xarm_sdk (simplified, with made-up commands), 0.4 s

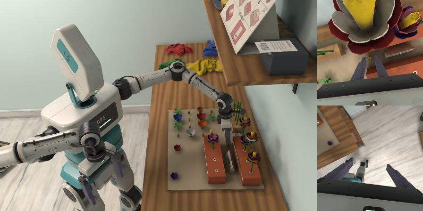R 384 -217 341, 0 0 -100, 0 -100 0, 128. L 543 488 67, 13 6 -99, 44 -90 0, 32. Base. Camera 945 -559 1164, -50 61 -61, 80 59 -8
right.set_servo_cartesian([383.5, -217.0, 340.6, -180.0, -0.1, -0.1])
right.set_gripper_position(850)
left.set_servo_cartesian([542.7, 487.5, 67.3, 179.9, -8.1, 26.4])
left.set_gripper_position(215)
base.move(0.0, 0.0, 0.0)

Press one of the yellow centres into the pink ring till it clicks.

right.set_servo_cartesian([383.6, -216.9, 340.6, -180.0, -0.1, -0.1])
left.set_servo_cartesian([543.9, 492.0, 47.9, 179.9, -8.0, 26.4])
